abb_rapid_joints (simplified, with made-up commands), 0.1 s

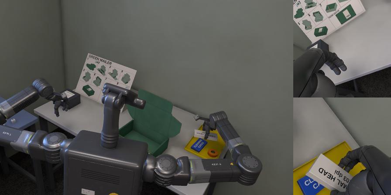R joints 114 80 -100 103 78 -58 25, 528 -422 115, 5 0 -100, 100 4 5, 40, tips 15 18 124, 23 73 125, 6 73 126, -10 43 56, -22 42 51. L joints 106 92 -73 125 89 -76 25, 402 368 178, -1 0 -100, -98 17 1, 48, tips 15 -15 124, 24 -78 126, 6 -78 125, -10 -40 66, -22 -39 60. Torso joints 190. Base. Camera -678 -199 1016, 85 9 -52, 17 -98 10
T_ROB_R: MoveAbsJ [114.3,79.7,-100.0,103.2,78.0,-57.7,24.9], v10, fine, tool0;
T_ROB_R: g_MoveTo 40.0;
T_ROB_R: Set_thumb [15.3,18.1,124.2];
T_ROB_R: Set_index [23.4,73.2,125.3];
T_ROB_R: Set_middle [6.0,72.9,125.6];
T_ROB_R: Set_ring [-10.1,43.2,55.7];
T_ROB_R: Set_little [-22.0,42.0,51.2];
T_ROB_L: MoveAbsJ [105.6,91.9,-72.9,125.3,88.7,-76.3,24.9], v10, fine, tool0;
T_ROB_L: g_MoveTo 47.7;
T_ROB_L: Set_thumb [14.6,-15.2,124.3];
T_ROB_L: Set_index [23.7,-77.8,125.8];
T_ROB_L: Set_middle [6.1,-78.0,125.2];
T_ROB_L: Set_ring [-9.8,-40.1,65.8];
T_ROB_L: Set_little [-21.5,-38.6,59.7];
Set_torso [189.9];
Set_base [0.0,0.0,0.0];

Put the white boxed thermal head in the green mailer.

T_ROB_R: MoveAbsJ [115.1,87.5,-97.3,113.6,83.0,-60.0,17.8], v500, fine, tool0;
T_ROB_R: g_MoveTo 25.3;
T_ROB_R: Set_thumb [16.0,30.7,122.2];
T_ROB_R: Set_index [22.8,66.7,124.3];
T_ROB_R: Set_middle [5.7,66.2,124.0];
T_ROB_R: Set_ring [-10.2,43.5,55.5];
T_ROB_R: Set_little [-21.6,42.0,51.2];
T_ROB_L: g_MoveTo 47.8;
T_ROB_L: Set_thumb [14.6,-15.8,124.3];
T_ROB_L: Set_index [24.2,-77.7,126.4];
T_ROB_L: Set_middle [6.0,-77.9,125.1];
T_ROB_L: Set_ring [-9.8,-40.1,65.7];
T_ROB_L: Set_little [-21.1,-39.1,59.3];
